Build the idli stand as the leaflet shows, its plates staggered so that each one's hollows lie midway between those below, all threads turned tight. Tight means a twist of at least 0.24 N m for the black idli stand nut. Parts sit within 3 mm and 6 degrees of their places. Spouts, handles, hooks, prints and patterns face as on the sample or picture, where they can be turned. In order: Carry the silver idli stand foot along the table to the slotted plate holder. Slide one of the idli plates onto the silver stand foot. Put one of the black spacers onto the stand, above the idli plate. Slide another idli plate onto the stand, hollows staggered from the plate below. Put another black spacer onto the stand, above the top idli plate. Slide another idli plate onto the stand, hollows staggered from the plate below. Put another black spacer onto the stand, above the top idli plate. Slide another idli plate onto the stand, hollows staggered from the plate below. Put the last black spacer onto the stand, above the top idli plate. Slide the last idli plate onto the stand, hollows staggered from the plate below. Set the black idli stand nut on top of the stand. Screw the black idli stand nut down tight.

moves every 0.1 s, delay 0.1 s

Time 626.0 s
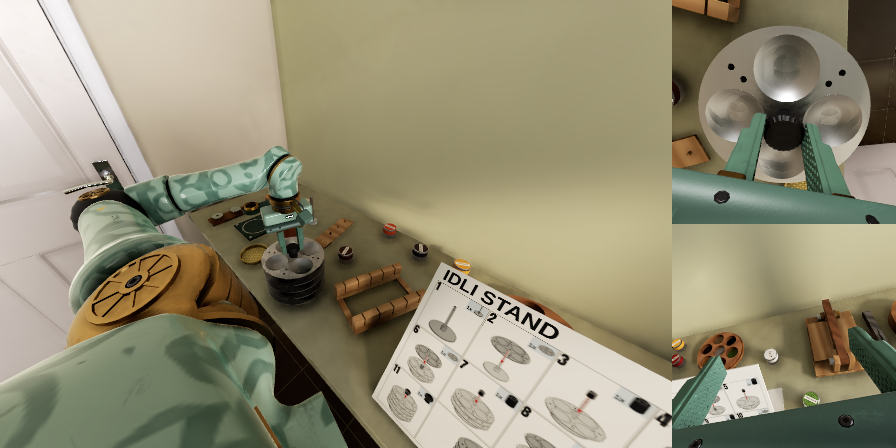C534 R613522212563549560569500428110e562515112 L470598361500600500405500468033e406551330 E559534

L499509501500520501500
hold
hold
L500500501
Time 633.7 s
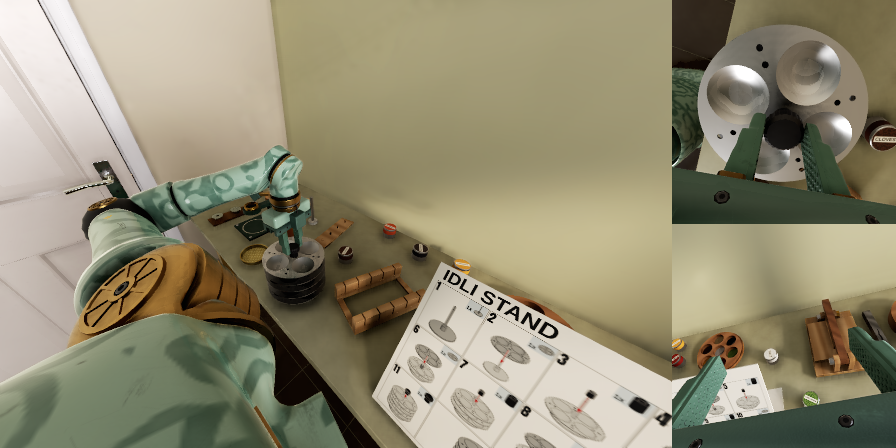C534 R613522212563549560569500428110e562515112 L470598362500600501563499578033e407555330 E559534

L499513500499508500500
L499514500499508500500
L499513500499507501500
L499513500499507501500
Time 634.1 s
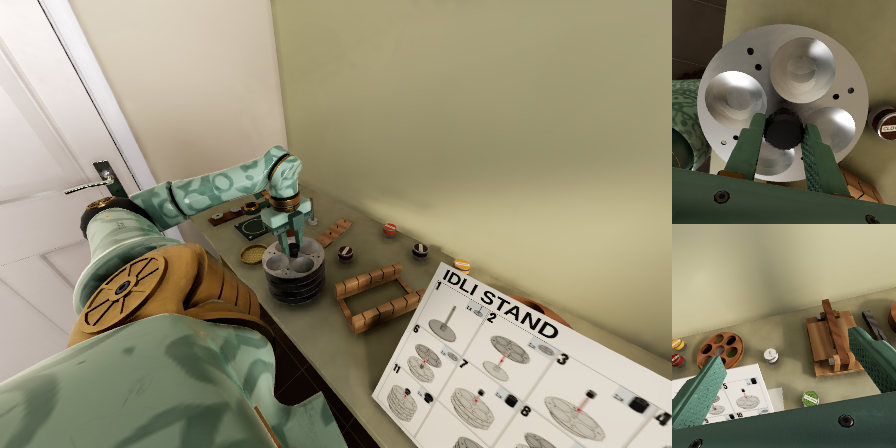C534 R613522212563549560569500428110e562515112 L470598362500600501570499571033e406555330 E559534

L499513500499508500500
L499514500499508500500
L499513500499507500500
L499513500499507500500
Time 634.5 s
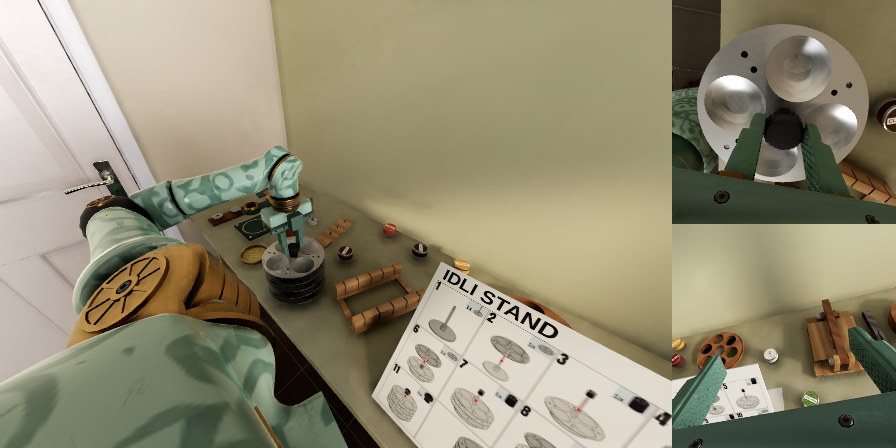C534 R613522212563549560569500428110e562515112 L470598363500600501576499565033e406554330 E559534

L499514500499508500500
L499514500499507500500
L499514500499505500500
hold
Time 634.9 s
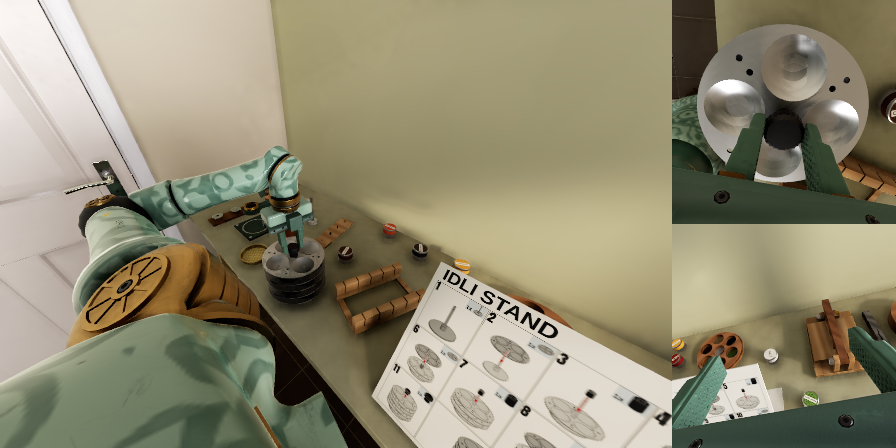C534 R613522212563549560569500428110e562515112 L470598363500600501581499559033e406554330 E559534

hold
L499500501
L499499500e502506500
Le501507500
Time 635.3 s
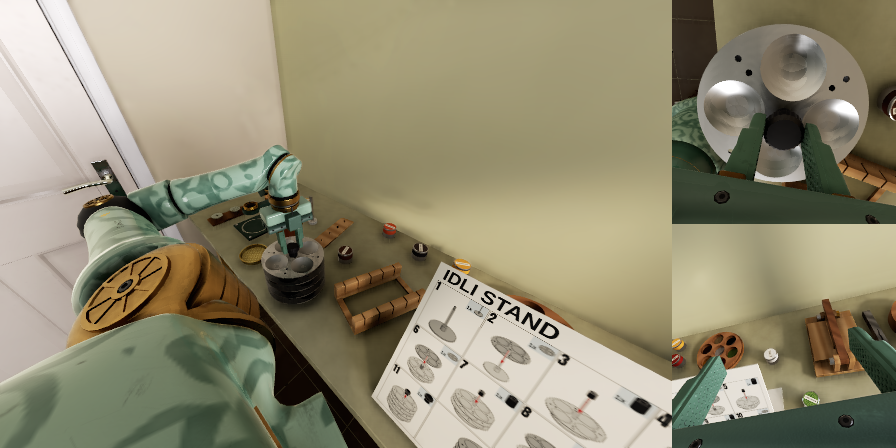C534 R613522212563549560569500428110e562515111 L469597362500600500583500556033e406554329 E559534

L500498499500500500519
hold
hold
hold
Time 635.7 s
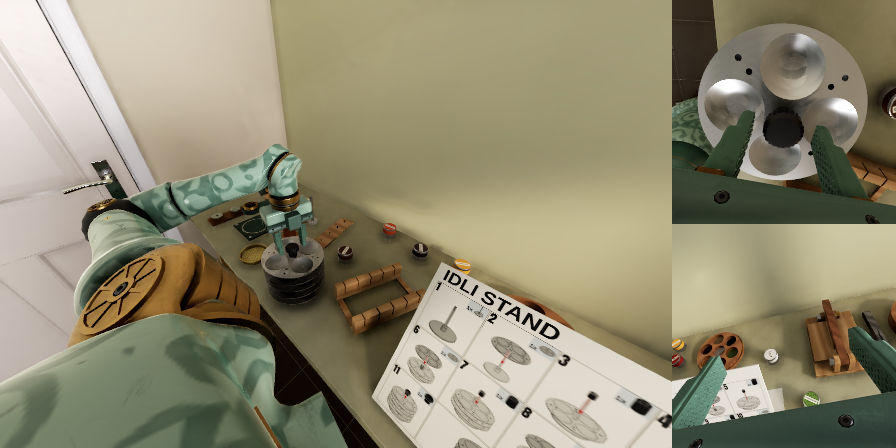C534 R613522212563549560569500428110e562514111 L470597362500600500583500556052e406555329 E559534

L499499499
L500493499e503503502
L499485500500500500508e504505503
L497475502499500497500
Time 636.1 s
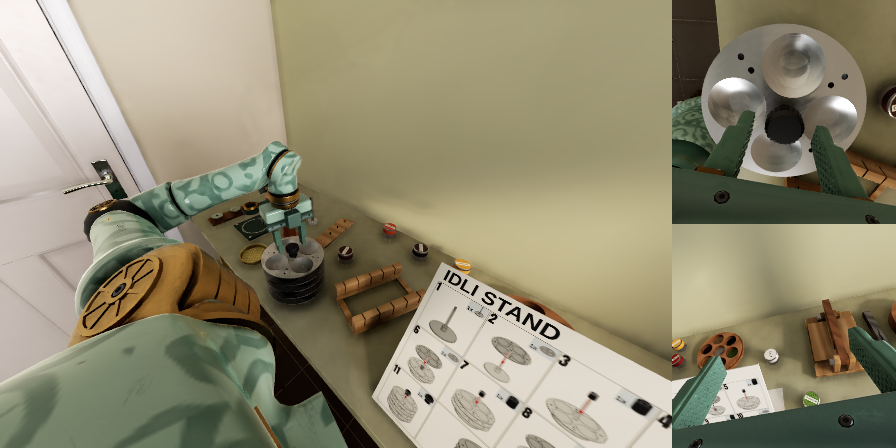C534 R613522212563549560569500428110e562514112 L470595362500600500583500556055e407556330 E559534

L494468503497500494500
L489473504494500490500
L486483506493500485500
L484488508492500483500
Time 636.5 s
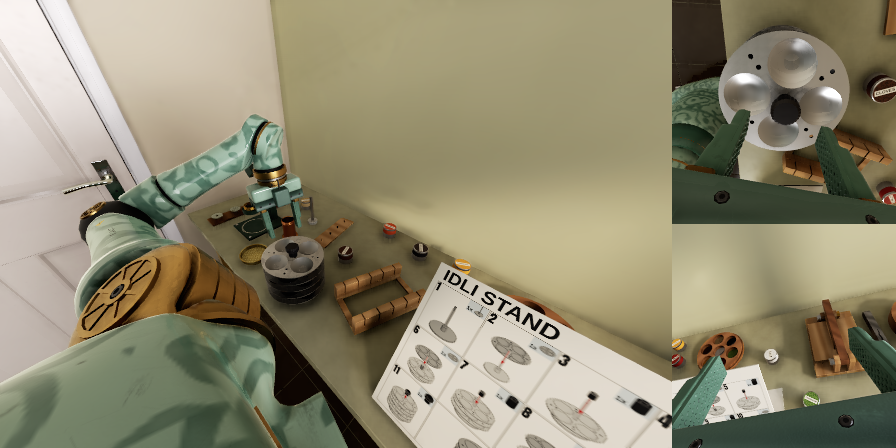C534 R613522212563549560569500428110e562514112 L466583363512599494582493556060e406556329 E559534

L483488508492500484500
L485488507493500485500
L487489506494500487500
L490493504495500490500
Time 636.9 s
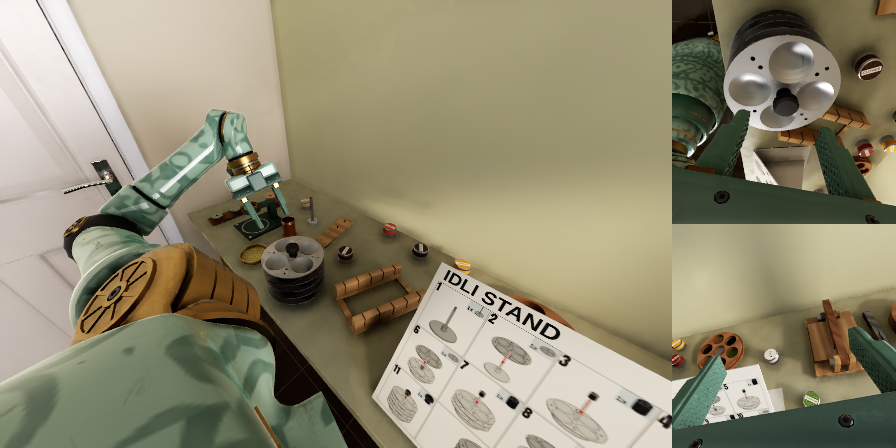C534 R613522212563549560569500428110e562515111 L460578366534593484579481558060e403559324 E559534

L494496503497500494500
L497498501
L499499500
hold
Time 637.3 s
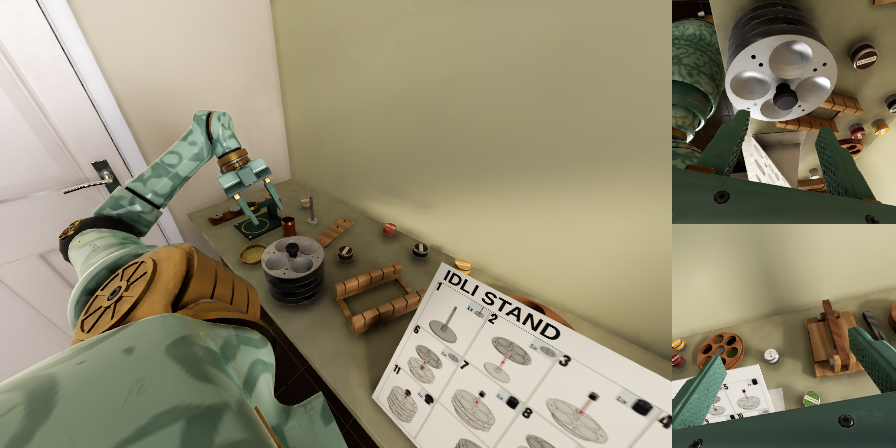C534 R613522212563549560569500428110e562515111 L457576368543588480577476559060e402559322 E559534

hold
hold
hold
hold
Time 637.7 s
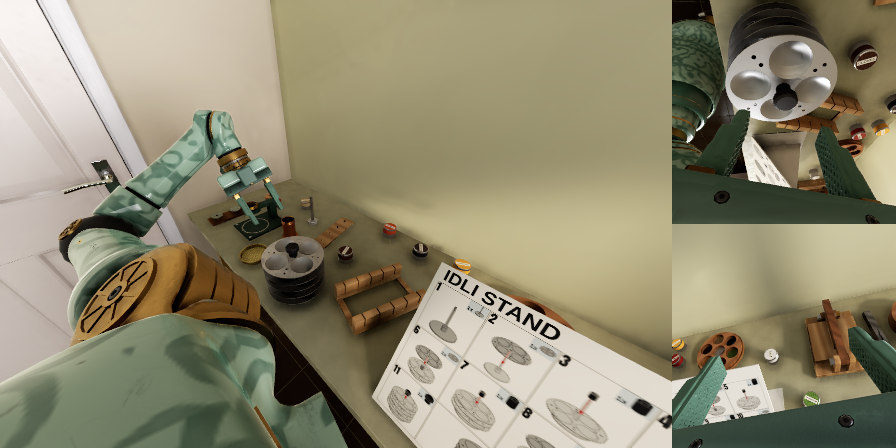C534 R613522212563549560569500428110e562514111 L457576368543588480577476559060e402559323 E559534

hold
hold
hold
hold
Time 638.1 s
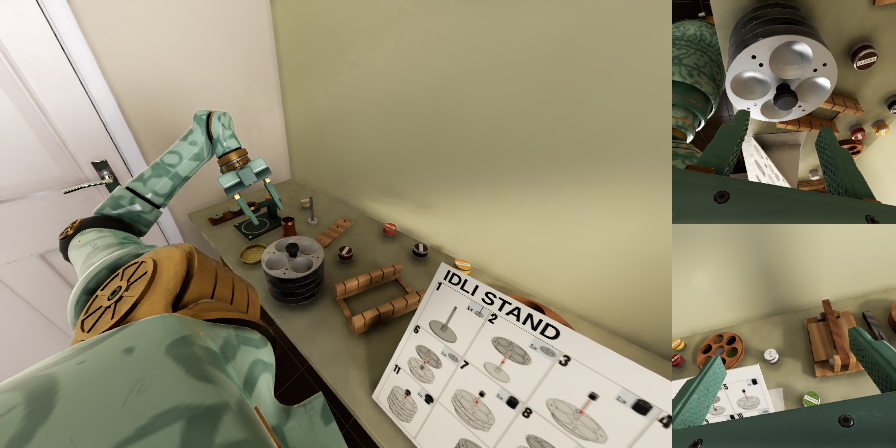C534 R613522212563549560569500428110e562514111 L457576368543588480577476559060e402559323 E559534

done
